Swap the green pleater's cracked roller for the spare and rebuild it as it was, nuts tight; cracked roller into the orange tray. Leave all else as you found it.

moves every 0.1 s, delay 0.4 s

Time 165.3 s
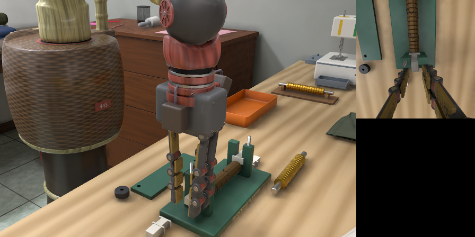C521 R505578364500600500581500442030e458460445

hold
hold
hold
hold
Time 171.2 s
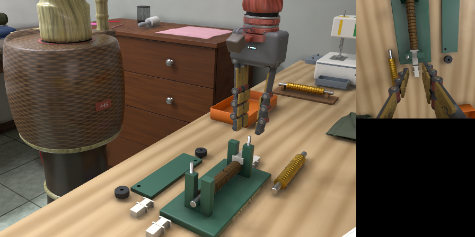C521 R537565409499600500420499559030e472440471

hold
hold
R498499499
hold
hold
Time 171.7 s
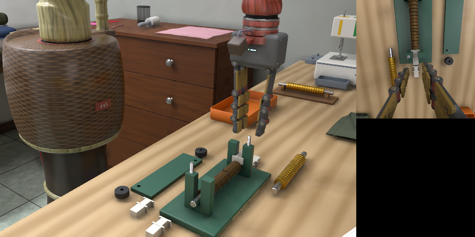C521 R537566408500600500418500558030e472440471

hold
R499506502
R499514502
R499521502
R499522500
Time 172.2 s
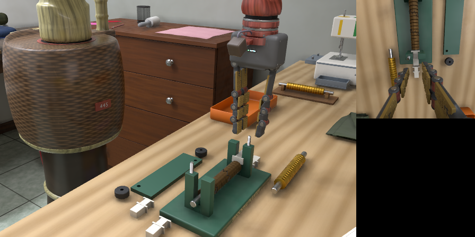C521 R537566408500600500418500558030e472440470

R498518501
R498512501
Re507506493
R499500501
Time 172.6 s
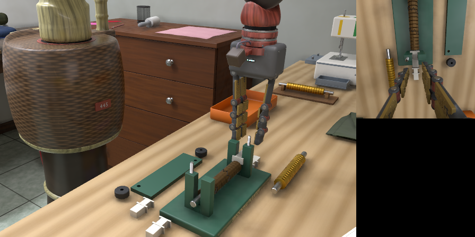C521 R537572409500600500418500558030e473443469

R499498500
R499499500500500500479
hold
hold
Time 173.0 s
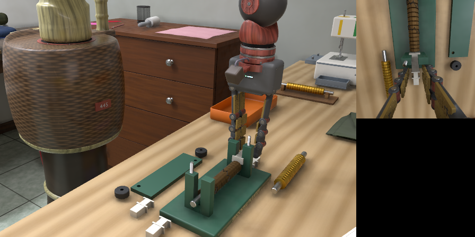C521 R536578409500600500418500558030e475446468

hold
hold
hold
hold
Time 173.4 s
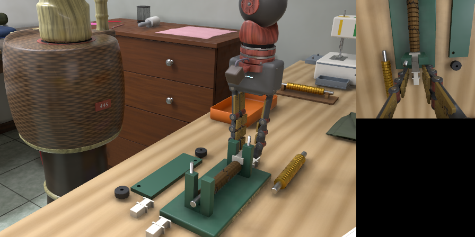C521 R536578409500600500418500558030e475446468

hold
hold
hold
hold
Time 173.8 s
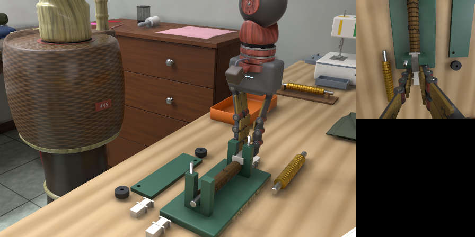C521 R537578409500600500418500558016e475446468

hold
R499487501
R499476501
R499467500
R499465501
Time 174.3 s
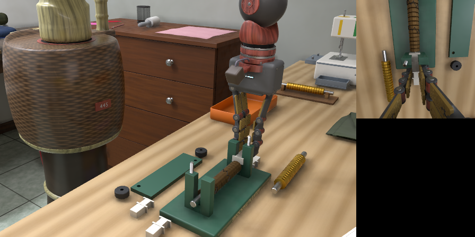C521 R537578409500600500418500558015e475446468

R498459503
R498457509
R496470527
R493492544
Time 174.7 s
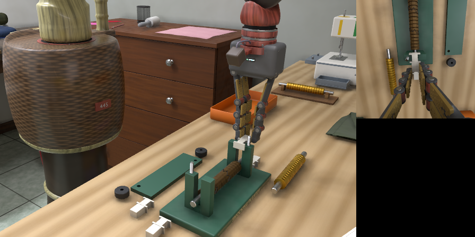C521 R537568409500600500419500558015e473442470

R493518545
R495535534
R497549518
R498553507
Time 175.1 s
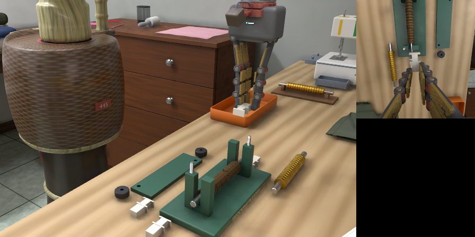C521 R535555416500600500418500558015e469431476

R498548502
R497540501
R498527501
R498516501500501499515
